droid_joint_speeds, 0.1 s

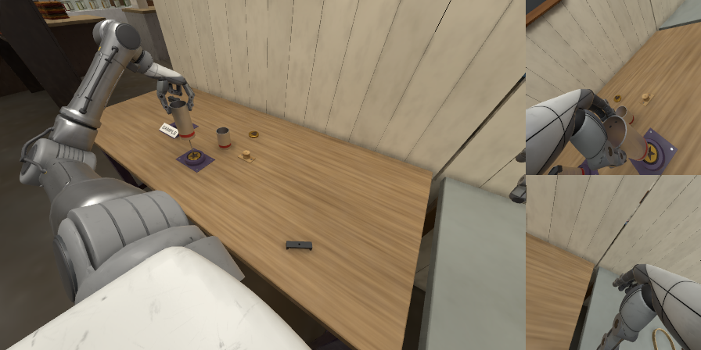R joints 105 51 -67 104 -101 94 -100, 558 -39 332, 0 0 -100, 100 -8 0, 104, tips 9 -10 133, 25 112 135, 7 113 135, -11 113 131. L joints -28 71 65 101 90 -95 -16, 318 744 232, -3 1 -100, -100 9 3, 49, tips 13 -14 134, 25 -80 135, 6 -78 135, -11 -46 60. Torso joints 643. Base. Camera 108 65 545, 47 53 -70, 75 -66 0

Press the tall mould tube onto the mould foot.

[0.00, 0.00, 0.00, 0.00, 0.00, 0.00, 0.00, 0.00, 0.000, 0.000, 0.000, 0.000, 0.000, 0.000, 0.000, 0.000, 0.000, 0.000, 0.000, 0.000, 0.01, -0.25, -0.26, 0.09, -0.18, 0.22, -0.12, 0.68, 0.000, 0.000, 0.000, 0.000, 0.000, 0.000, 0.000, 0.000, 0.000, 0.000, 0.000, 0.000, 0.000, 0.000, 0.000, 0.00]
